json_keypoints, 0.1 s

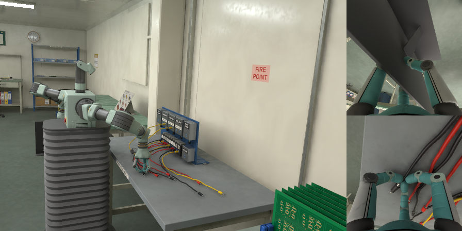R 338 -396 1, 0 -12 -99, 100 0 0, 5, tips 0 -12 132, 10 6 131, -7 5 132. L -64 677 51, -2 25 -97, 3 -97 -25, 0, tips 0 7 146, 5 -6 146, -4 -6 145. Base. Camera -171 -1944 650, 40 90 -18, 92 -39 6
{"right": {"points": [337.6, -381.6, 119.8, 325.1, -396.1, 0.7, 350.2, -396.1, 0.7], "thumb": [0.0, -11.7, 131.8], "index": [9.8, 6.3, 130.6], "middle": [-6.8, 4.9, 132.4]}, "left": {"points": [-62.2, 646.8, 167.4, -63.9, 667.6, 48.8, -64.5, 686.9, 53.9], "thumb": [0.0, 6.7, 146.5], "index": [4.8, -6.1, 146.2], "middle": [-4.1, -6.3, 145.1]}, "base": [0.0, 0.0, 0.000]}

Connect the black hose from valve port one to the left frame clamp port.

{"right": {"points": [337.4, -379.9, 136.9, 327.5, -394.5, 17.8, 347.5, -394.5, 17.8], "thumb": [0.0, -6.7, 128.8], "index": [3.8, 2.2, 127.6], "middle": [0.2, -0.1, 126.4]}, "left": {"points": [-62.3, 645.9, 170.8, -62.9, 639.2, 44.9, -65.5, 714.1, 64.8], "thumb": [0.0, -30.7, 114.1], "index": [-34.7, 19.9, 97.2], "middle": [33.9, 19.7, 99.1]}, "base": [0.1, 0.0, 0.000]}
